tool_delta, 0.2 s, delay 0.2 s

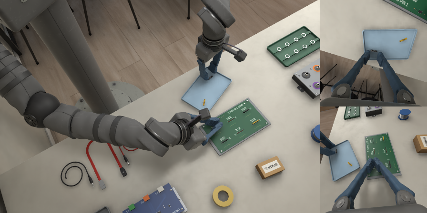R 104 780 326, 67 64 38, 50 -1 -86, 0. L 97 781 520, -1 100 0, -74 -1 -67, 23. Camera 811, -8 89 45, 100 9 0

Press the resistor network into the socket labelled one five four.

R499500501501499500500 L501500501500500500500
